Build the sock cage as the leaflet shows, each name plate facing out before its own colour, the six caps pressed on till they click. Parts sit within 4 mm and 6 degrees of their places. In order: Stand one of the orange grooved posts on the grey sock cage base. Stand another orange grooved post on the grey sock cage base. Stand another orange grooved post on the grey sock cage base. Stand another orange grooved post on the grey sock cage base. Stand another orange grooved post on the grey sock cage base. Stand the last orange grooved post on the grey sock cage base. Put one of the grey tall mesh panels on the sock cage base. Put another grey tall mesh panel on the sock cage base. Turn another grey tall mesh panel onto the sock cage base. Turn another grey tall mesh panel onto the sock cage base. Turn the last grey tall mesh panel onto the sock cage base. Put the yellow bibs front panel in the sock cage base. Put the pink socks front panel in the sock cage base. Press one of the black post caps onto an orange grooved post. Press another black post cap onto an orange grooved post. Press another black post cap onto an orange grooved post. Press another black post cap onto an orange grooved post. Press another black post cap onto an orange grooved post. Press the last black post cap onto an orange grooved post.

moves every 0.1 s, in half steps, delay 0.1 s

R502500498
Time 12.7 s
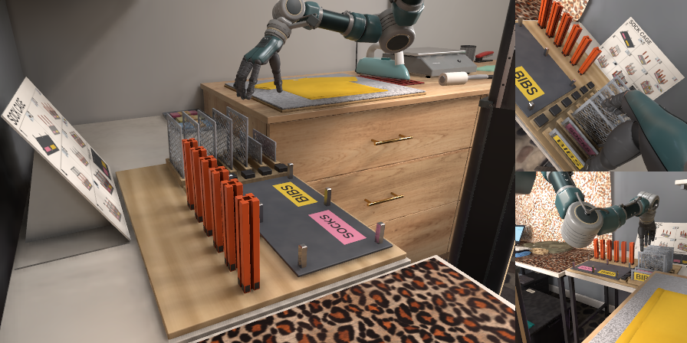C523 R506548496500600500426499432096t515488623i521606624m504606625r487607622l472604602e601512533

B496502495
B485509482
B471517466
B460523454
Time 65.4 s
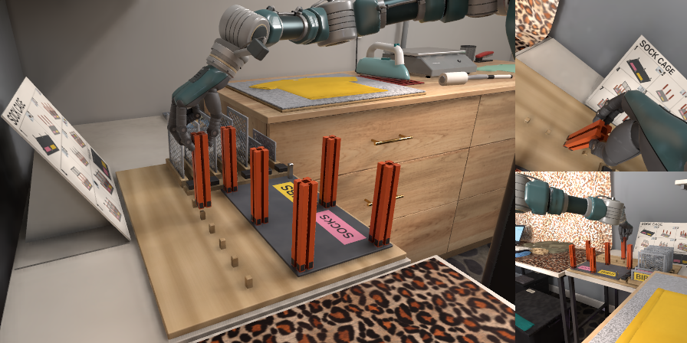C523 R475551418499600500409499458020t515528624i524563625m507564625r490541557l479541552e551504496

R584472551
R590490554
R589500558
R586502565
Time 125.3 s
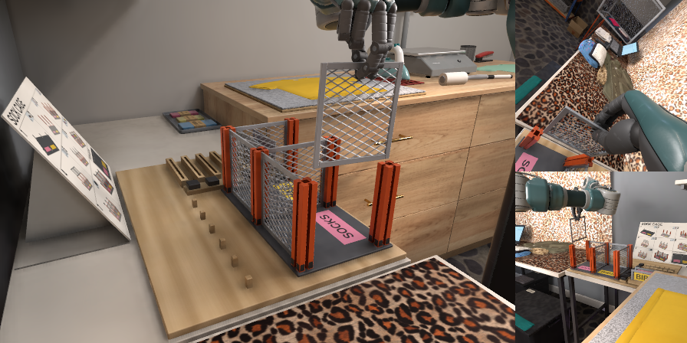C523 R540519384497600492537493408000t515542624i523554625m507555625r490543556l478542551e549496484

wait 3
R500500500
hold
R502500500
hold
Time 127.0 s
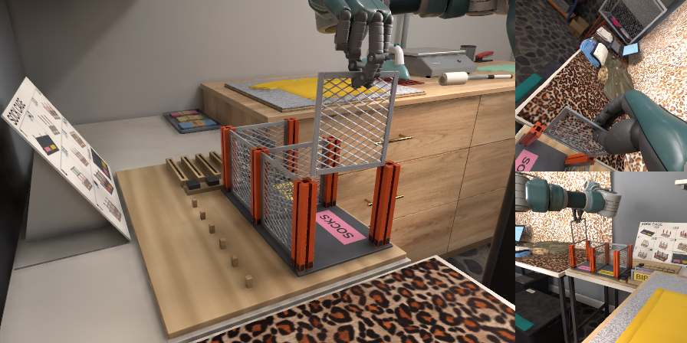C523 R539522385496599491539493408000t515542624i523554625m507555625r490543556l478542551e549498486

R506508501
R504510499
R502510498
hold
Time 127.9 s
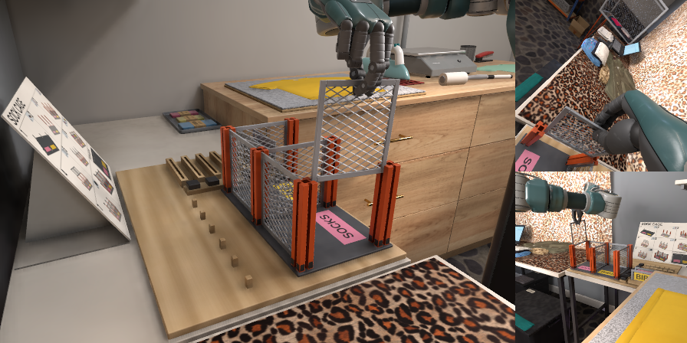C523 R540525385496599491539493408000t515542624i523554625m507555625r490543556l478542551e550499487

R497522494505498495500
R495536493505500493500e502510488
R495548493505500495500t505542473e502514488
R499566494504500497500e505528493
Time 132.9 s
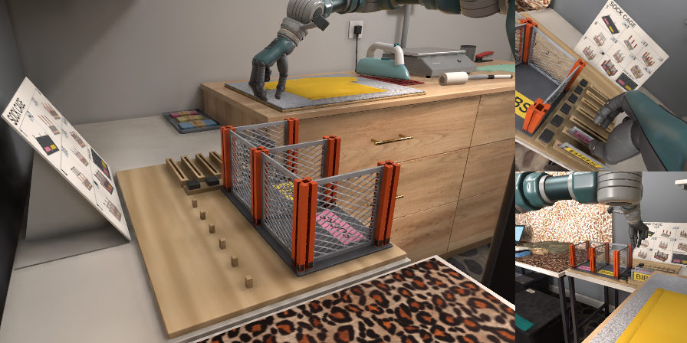C523 R510548489500600500408500460024t514527625i523566626m506566625r490540566l478539560e589487559

R489540552502506500500
R489566550
R493586535
R498592516
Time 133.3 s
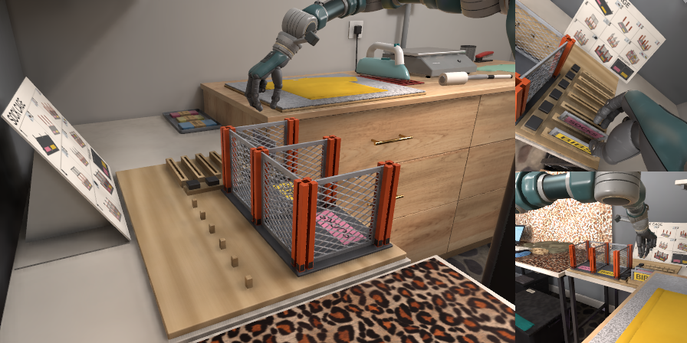C523 R507562499501600500407501463024t514527625i523566626m506566625r490540566l478539560e590487560

R503574504
R504546499
R504522497
R504506497
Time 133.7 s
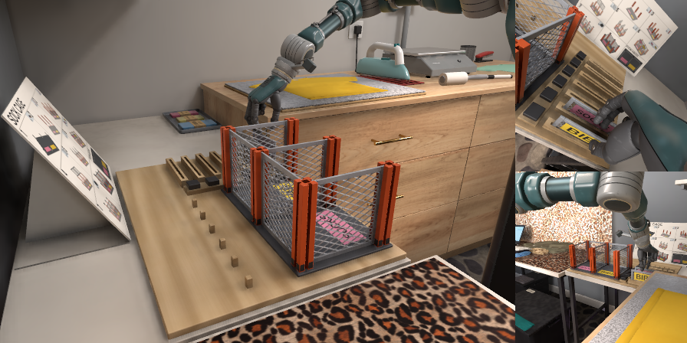C523 R507574500500600501407501462024t514527625i523566626m506566625r490540566l478539560e587490558

hold
hold
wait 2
R500512498t501507500i501494500m500495500
R500526498498500500500
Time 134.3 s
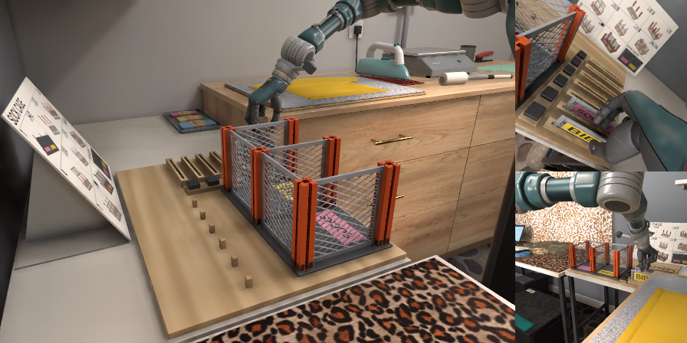C523 R507574500500600501407500462024t514527625i523566626m506566625r490540566l478539560e586491558

R500532498t500506500i500494500m500495500
R502530498t500506500i500494500m500495500
R504518497t500506500i500494500m500495500
Rt500506500i500493500m500495500
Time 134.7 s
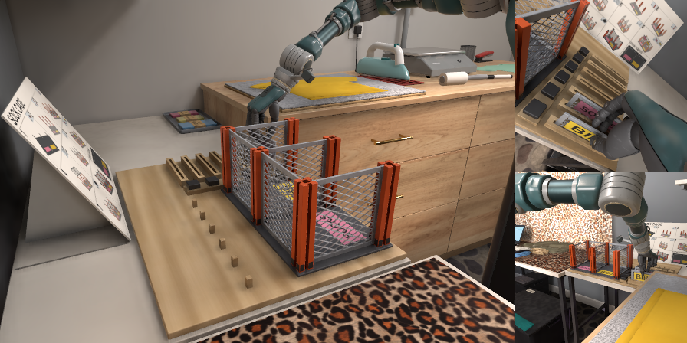C523 R507581499501600500407500462008t515535625i524558626m506559626r490540566l478539560e585493556

Rt500506500i500494500m500495500
Rt500502499m500494499
Rt501511496i498493497m500496498
Rt503529486i496486493m499489493r500500497l501501498
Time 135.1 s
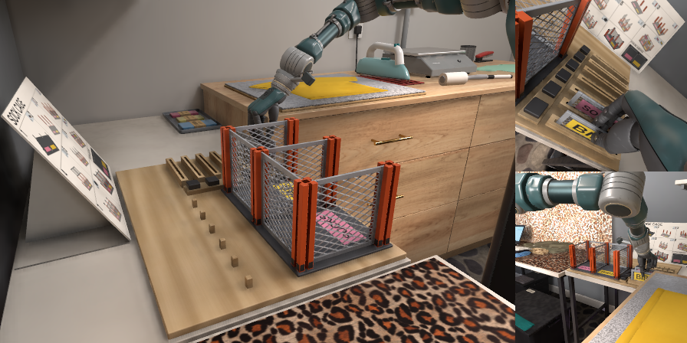C523 R507581499500600500407500462001t515538625i525553627m506554626r490540566l478539560e585493556

Rt506544474i494479489m498482488
Rt507547470i493476487m498480487r500500497l501500497
R504496499r500500497l500500498
R504484499502500500500t508545471r500500497l500500498
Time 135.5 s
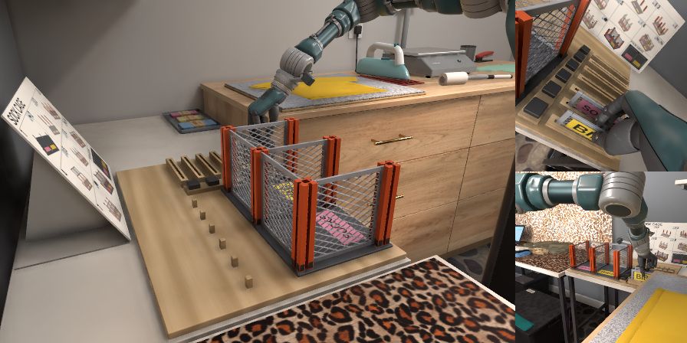C523 R507581499500600500407500462000t514541624i524553626m506554625r490540563l479539557e585493556

R504468499m498479487r500500497l500500498
R506450497r500500497l501501498
R507434495
R511418488r500501497l500501498
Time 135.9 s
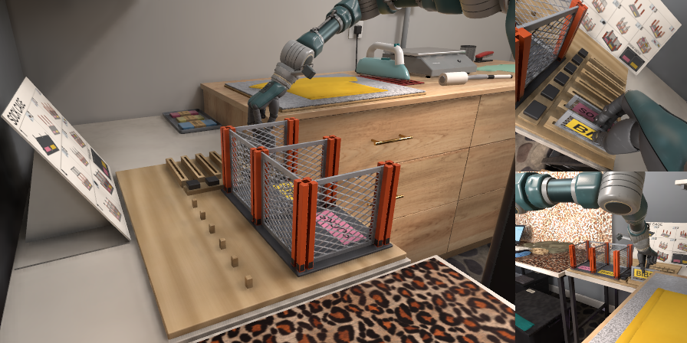C523 R507573499500600500407501462000t515541624i524553626m506554625r490540560l479540554e587489558

R514406486
R516400484
R517400479r500501499l500501498e516492512
R522406469e509500505
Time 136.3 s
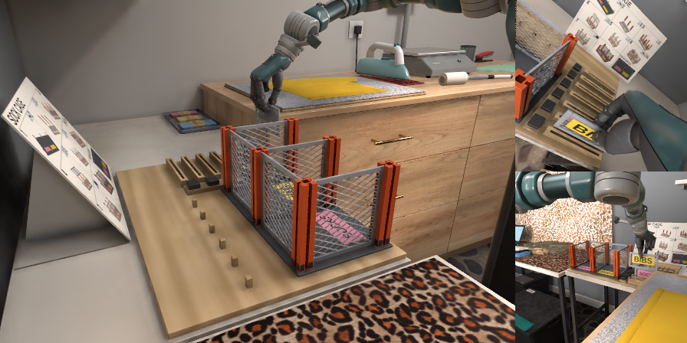C523 R510553496500600501407500463000t515541624i524553626m507554625r490541557l478541553e592486561

R526414454500500502500
R531434435r499501499
R535452418501500504500
R538472410501500506500
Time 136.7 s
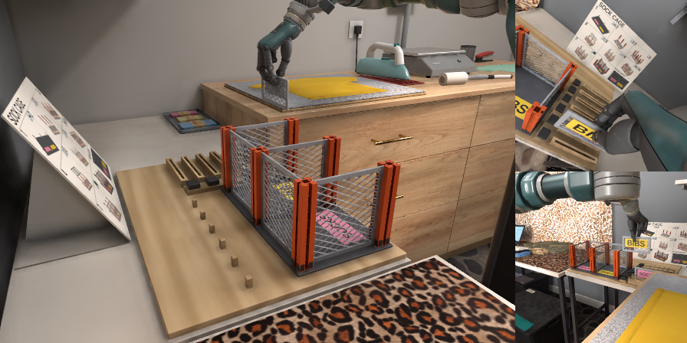C523 R515536485499600501407499463000t515541624i524553626m507554625r490542556l478542551e588487559

R540486406501500506500
R541494405501500504500
R540498406503498504500
R538500410503498506500e442524445
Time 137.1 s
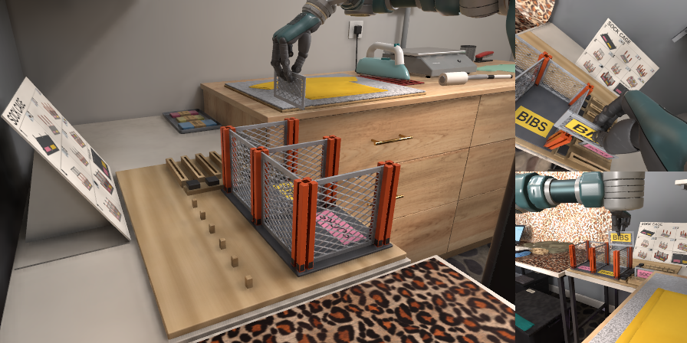C523 R524533465495600501407496463000t515541624i524553626m507554625r490542556l478542551e576494549

R535500416501500506500
R531502431
R525510448500500502500
R517518465
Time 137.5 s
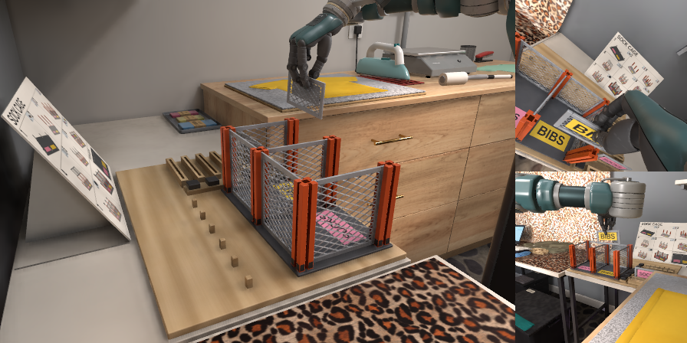C523 R530534448492600502408493462000t515541624i524553626m507554625r490542556l478542551e566498538

R511520478
R507514489
hold
hold
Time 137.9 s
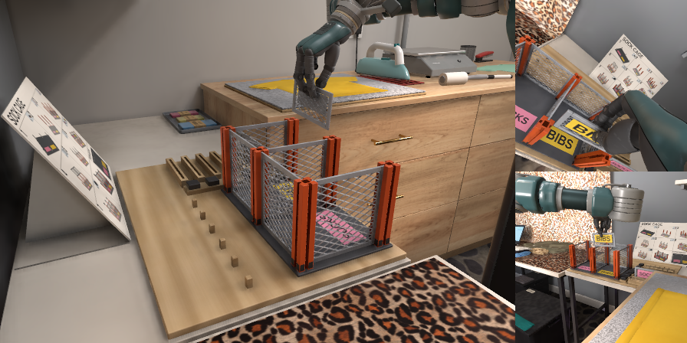C523 R532538444491600502408493462000t515541624i524553626m507554625r490542556l478542551e565500535

hold
R504500499
R504506499
R506510501498502500500
R504510501
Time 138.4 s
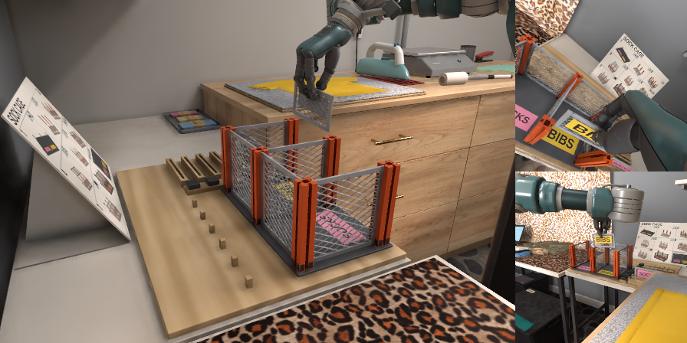C523 R532539444492600502408493463000t515541624i524553626m507554625r490542556l478542551e565500536

R502508500
R504508497
R505506493
R505504493
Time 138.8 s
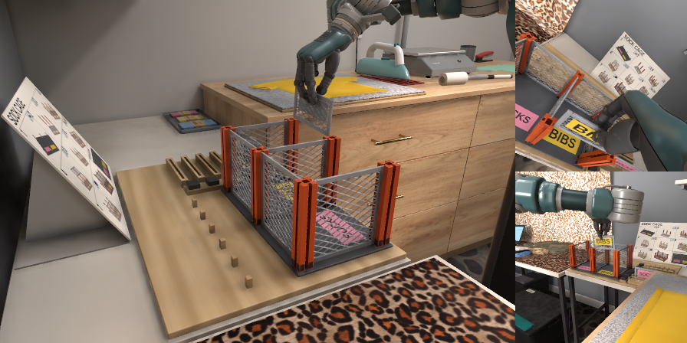C523 R532541444492600501407493463000t515541624i524553626m507554625r490542556l478542551e565501535

R504506497
R504508499
R502508500
R502506500
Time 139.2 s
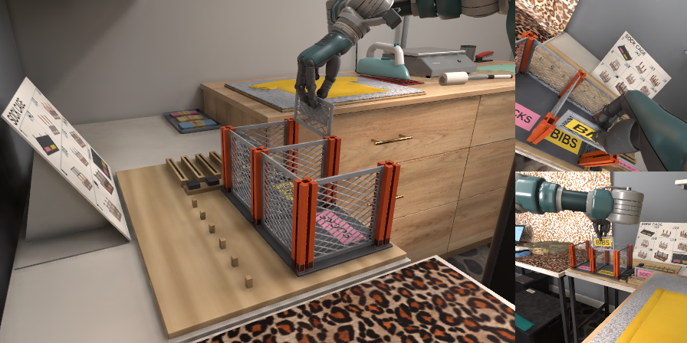C523 R532543443491600501407493463000t515541624i524553626m507554625r490542556l478542551e565502535

hold
R504500499
hold
hold
R502506500498500498500
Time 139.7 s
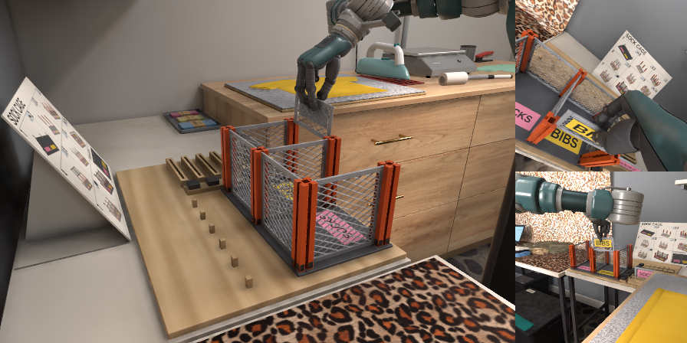C523 R532544443491600501407493463000t515541624i524553626m507554625r490542556l478542551e565502535

R500518502495500497500
R499532504495498495500
R499544504493498495500
R501562504t509544471
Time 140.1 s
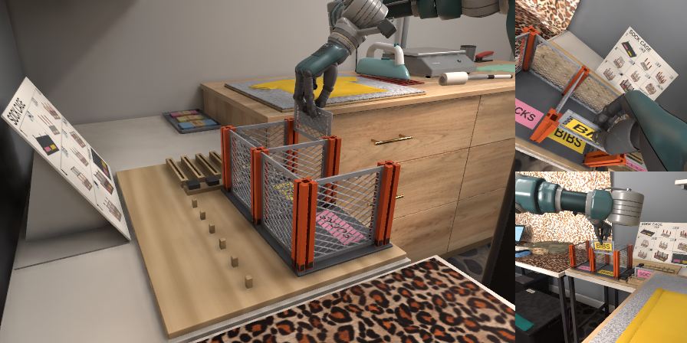C523 R532550444495600497408495462000t515541624i524553626m507554625r490542556l478542551e567503538

R500578502
R502586500e504522497
R502588500e501522496
R504574499498500500500
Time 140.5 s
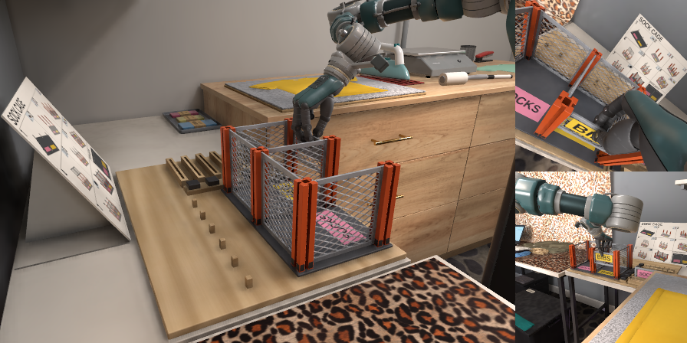C523 R531569444495600497408495462000t515541624i524553626m507554625r490542556l478542551e568508537

R504554499
R502536500
R502524500
R502514500
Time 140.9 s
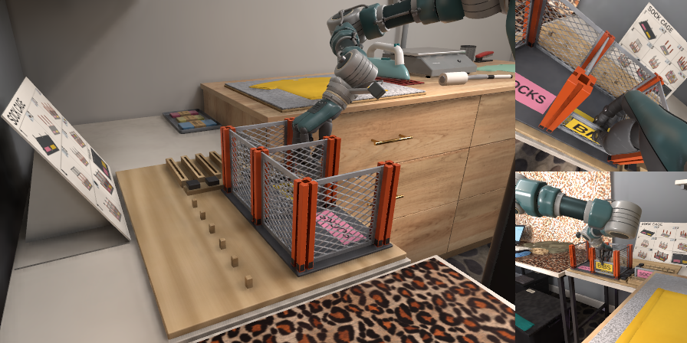C523 R532578444496600496408495462000t515541624i524553626m507554625r490542556l478542551e568512536

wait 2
Rt508542473m498480487
Rt504522490i497488495m499490494
R504496497t500499500i500501500m500499500
Rm500501500
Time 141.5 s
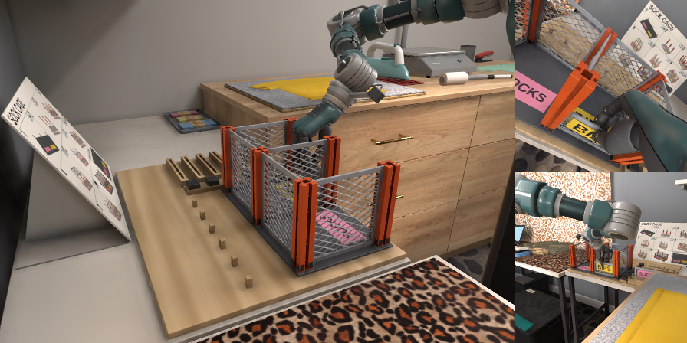C523 R532579444496600496408494462000t515540624i524553626m507554625r490542556l478542551e568512536

R502492500t500499500i500502500m500501500
R502480500t500499499m500502499
R502464500t500498499i500503499m500503499
R502436500t500491500i499508500m500509500r500498503l500499501
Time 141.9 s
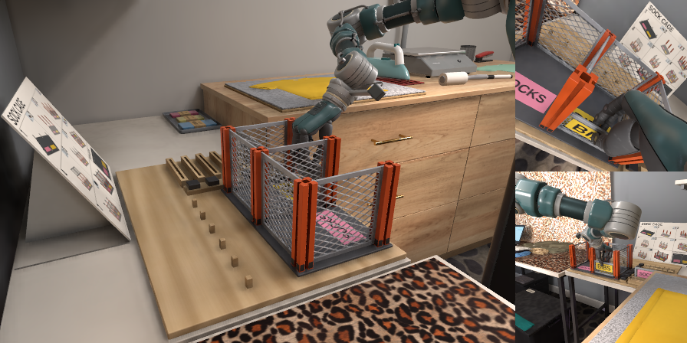C523 R532576444496600496408494462003t515538624i524556626m507557625r490542556l478542551e568511537

R502412500t500489500i499511499m500511500r500498506l501498505
R502400498i500508500m500507501r500498506l500498504
R499402504t500496500i500504500r500500503l501498504
R484422528502500498500r500500502l501498503
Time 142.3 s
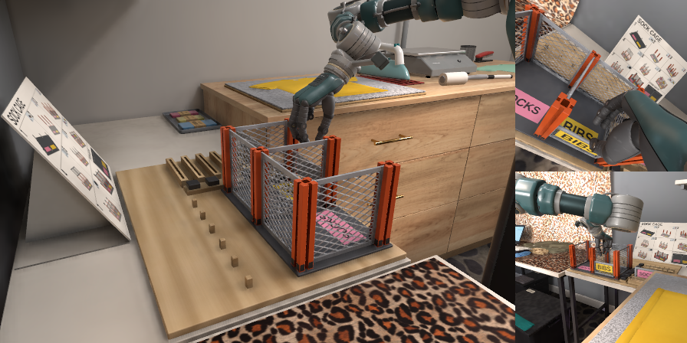C523 R532557444495600496408494462024t515528624i524566625m507567625r490540562l478540555e568504539

R465448555r500500502
R452474575502500498500l500500502
R447490584r500500502
R445496584502500500500r500500502
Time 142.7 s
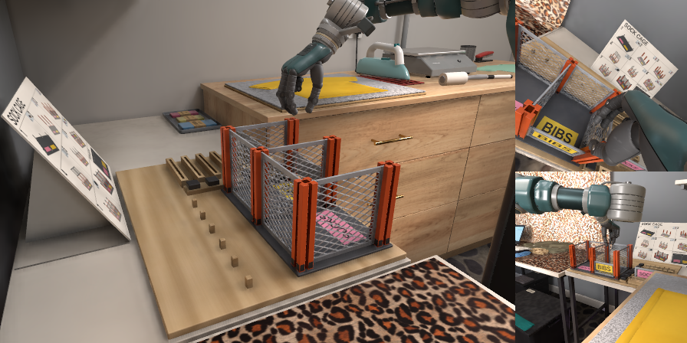C523 R523548457497600497407496462025t515527624i524566626m507567626r490540564l479538558e576497548

R445496584504500499500l500501501
R445496584504502497500
R445496584
R445506584502500498500
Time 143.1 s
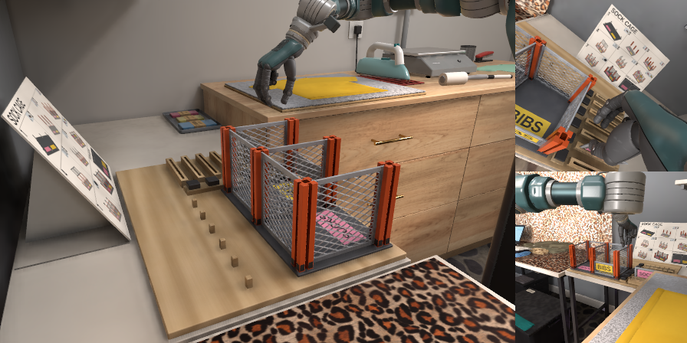C523 R510547476499600499407499463025t515527624i524566626m507567626r490540566l478539559e582492554

R448520580
R459546566502500500500
R471570550
R484586528
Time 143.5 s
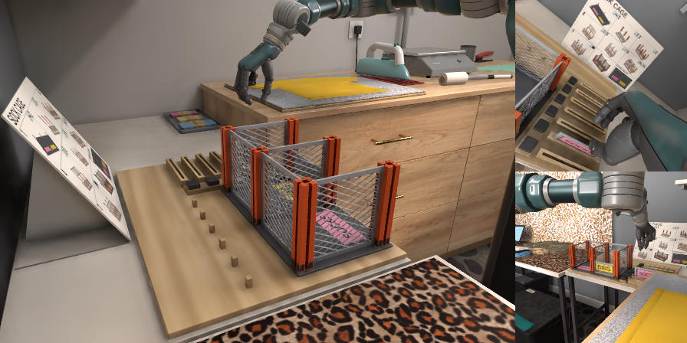C523 R500555492500600500407500463025t515527624i524566626m507567626r490540566l478539559e583492555

R495590511
R502570502
R504544499
R504518499
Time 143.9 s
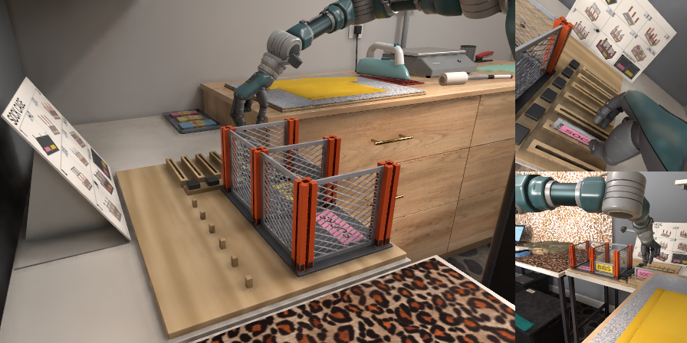C523 R498572495500600500407500462025t515527624i524566626m507567626r490540566l478539559e581496553

hold
R502498498
hold
hold
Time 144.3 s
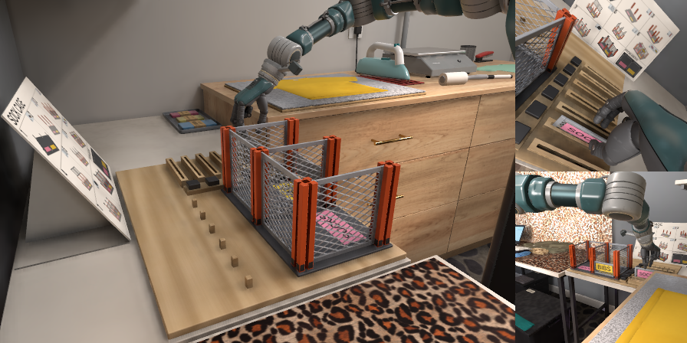C523 R498573495500600501407500463025t515527624i524566626m507567626r490540566l478539559e581496553

hold
R502512498t500505500i500494500m500494500e493502495
R502526498500500498500e488508489
R500534498i500494500m500494500e488510489
R502532500t500504500i500494499m500494499
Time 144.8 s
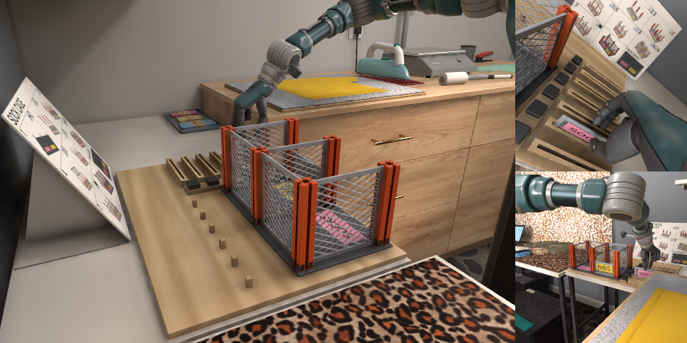C523 R497577495501600500407501463015t515531624i524561626m507562626r490540566l478539559e579497552

R502516498t500504500i500494500m500494500
Rt500504500i500495500m500494500
Rt500504500i500495500m500495500
Rt500504500i500495500m500495500
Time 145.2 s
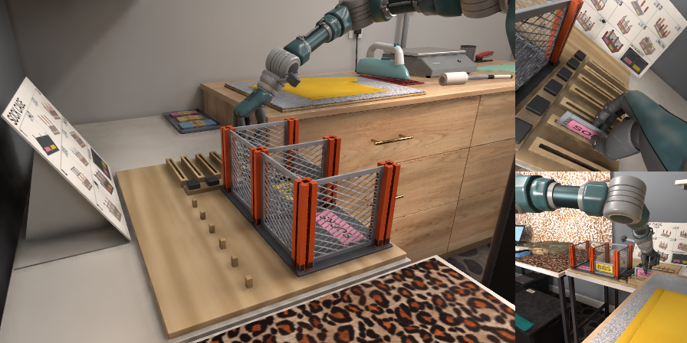C523 R497581495501600500407501463004t515535624i524555626m507555626r490540566l478539559e579498551

Rt500502500m500499500
Rt502517493i498492496m499492495r500500499l501500499
R504500499t504533483i496485492m498484490r500500497l501500497
Rt507543472i494479487m497478485
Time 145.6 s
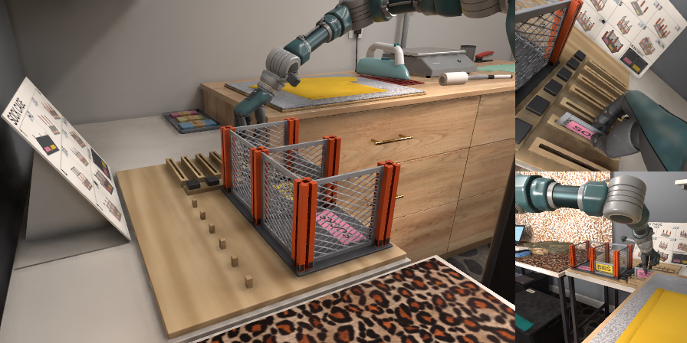C523 R497581495501600500407501463000t515538624i524551625m507552625r490540565l479539559e579498551

R504496499t507542474i493480489r500500497l501500497
R504484499i492480489m498478486r500500497l501501498
R504466499502498502500i493478488l501501498
R506444497r500500497l500500498
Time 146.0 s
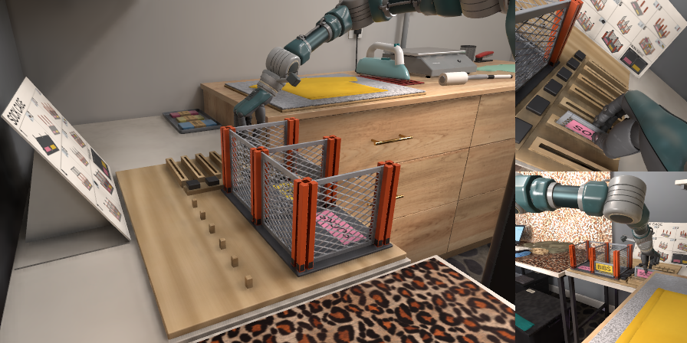C523 R497579495501600501407501462000t515539623i523551625m506552625r490540561l479540555e580497552

R509428493
R513412488r500501497l500500498
R514398484
R518394481
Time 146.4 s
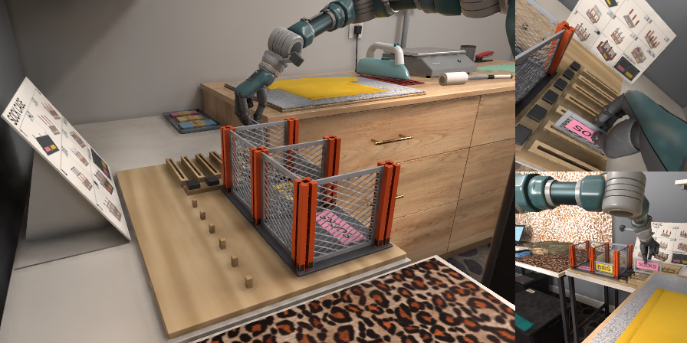C523 R499562493500600501407500462000t515539623i524551625m506552625r490540558l479540553e583492555

R521396475498500500500r500501498l500501499
R527406462
R535418447
R544440427500500502500r500502499l500501499
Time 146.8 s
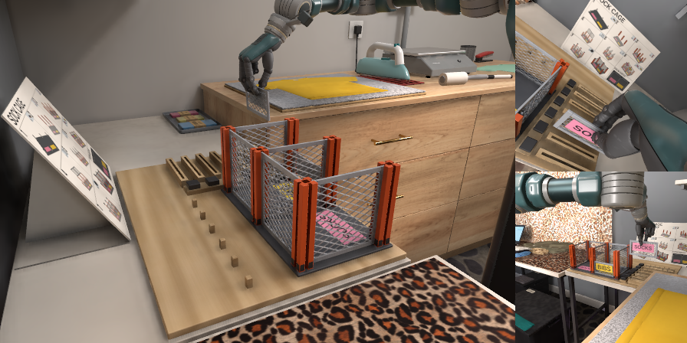C523 R504541487499600500407500462000t515539623i524551625m506552625r490541556l478541552e584490556

R551462416
R556482409503500504500
R556494406
R556498406500500502500e456520460
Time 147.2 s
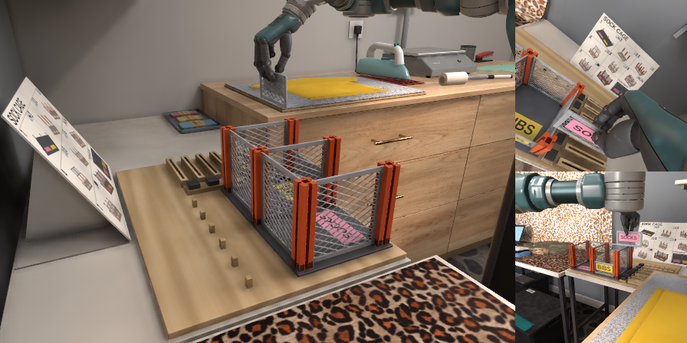C523 R515534468497600501407498462000t515539623i524551625m506552625r490543556l478542551e576494549

R556498406500500502500e453516454
R556498406500498502500
R556498406500498502500
R556498408501500504500
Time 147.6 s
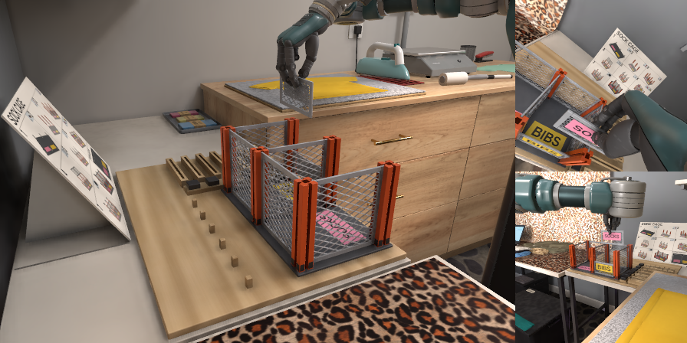C523 R526534448495600501408496462000t515539623i524551625m506552625r490543556l478542551e565498536

R556498408
R556498408500500502500
R556498408500500502500e460514401
R553500414503500504500
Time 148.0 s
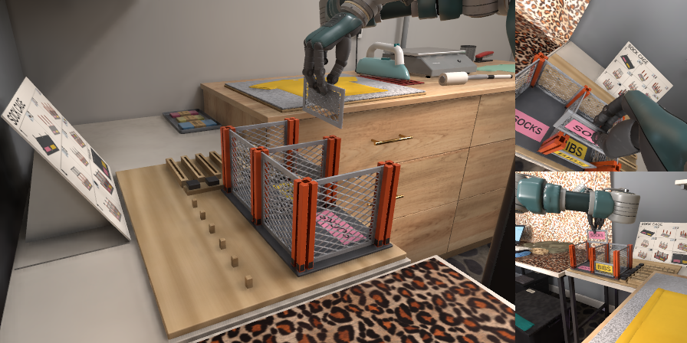C523 R538534428493600501408494462000t515539623i524551625m506552625r490543556l478542551e555503515

R546500423
R540504436500500502500
R531510449
R523518464
